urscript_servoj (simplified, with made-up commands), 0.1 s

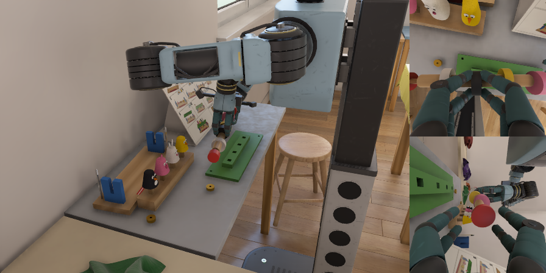R joints 52 62 -108 80 4 82 31, 318 -192 117, -15 99 7, -5 -8 100, 65, tips 19 -39 131, 19 43 131, -19 34 131, -19 -38 131. L joints 85 17 -105 127 -110 80 32, 278 -6 141, 10 -3 -99, 16 -99 5, 9, tips 19 10 130, 19 -14 131, -19 -14 131, -19 11 131. Torso joints 724. Base. Camera -39 902 631, 34 -81 -47, -93 -37 -3
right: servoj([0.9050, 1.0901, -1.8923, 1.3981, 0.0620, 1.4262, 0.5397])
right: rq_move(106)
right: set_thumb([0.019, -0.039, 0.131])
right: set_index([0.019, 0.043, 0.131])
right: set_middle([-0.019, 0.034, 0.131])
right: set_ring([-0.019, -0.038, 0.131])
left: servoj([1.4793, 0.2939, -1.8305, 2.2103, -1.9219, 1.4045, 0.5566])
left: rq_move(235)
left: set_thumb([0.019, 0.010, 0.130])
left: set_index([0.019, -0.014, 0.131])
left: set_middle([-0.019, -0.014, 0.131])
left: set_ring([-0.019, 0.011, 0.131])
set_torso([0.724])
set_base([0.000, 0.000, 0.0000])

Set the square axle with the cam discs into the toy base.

right: servoj([0.9039, 1.0901, -1.8917, 1.3787, 0.0613, 1.4452, 0.5403])
right: rq_move(126)
right: set_thumb([0.019, -0.037, 0.131])
right: set_index([0.019, 0.036, 0.131])
right: set_middle([-0.019, 0.035, 0.131])
right: set_ring([-0.019, -0.037, 0.131])
left: servoj([1.4868, 0.3437, -1.8304, 2.2494, -1.9235, 1.4058, 0.5750])
left: rq_move(255)
left: set_thumb([0.019, -0.018, 0.111])
left: set_index([0.019, 0.029, 0.097])
left: set_middle([-0.019, 0.028, 0.097])
left: set_ring([-0.019, -0.030, 0.097])
set_base([0.000, 0.000, -0.0005])
